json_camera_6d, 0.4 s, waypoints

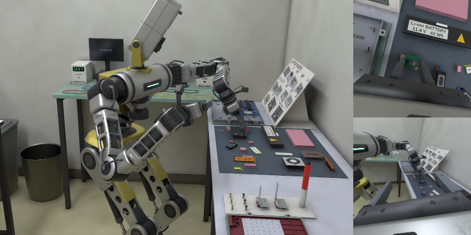R 64 -36 1370, 37 -21 90, 88 -22 -42, 110. L 303 28 1722, 52 81 25, -6 33 -94, 37. Base. Camera 1415, 2 -95 -32
{"right": {"position": [0.064, -0.036, 1.370], "rotation": [-0.286, -0.953, -0.104, 0.882, -0.219, -0.416], "gripper": 0.110}, "left": {"position": [0.303, 0.028, 1.722], "rotation": [0.851, -0.476, -0.222, -0.060, 0.332, -0.941], "gripper": 0.037}, "base": [0.000, 0.000, 0.000]}

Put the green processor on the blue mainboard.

{"right": {"position": [0.064, -0.036, 1.370], "rotation": [-0.286, -0.953, -0.104, 0.882, -0.219, -0.416], "gripper": 0.110}, "left": {"position": [0.304, 0.019, 1.719], "rotation": [0.851, -0.477, -0.222, -0.059, 0.332, -0.941], "gripper": 0.034}, "base": [0.000, 0.000, 0.000]}
